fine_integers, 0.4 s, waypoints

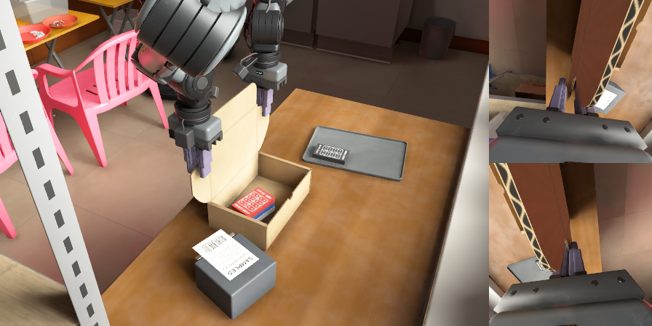R 284 -167 189, 0 2 -100, 98 -22 0, 5. L 344 104 190, 0 -2 -100, -98 22 0, 20. Base. Camera 20 789 761, 25 -76 -60, -95 -31 -1
28386,-16651,18869,-24414,-19572,-227,529,34417,10385,18963,19527,-24418,170,2025,0,0,0

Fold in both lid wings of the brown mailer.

28385,-16645,18900,-24410,-19573,-230,0,34408,10382,18981,19525,-24414,165,25,6,-27,1
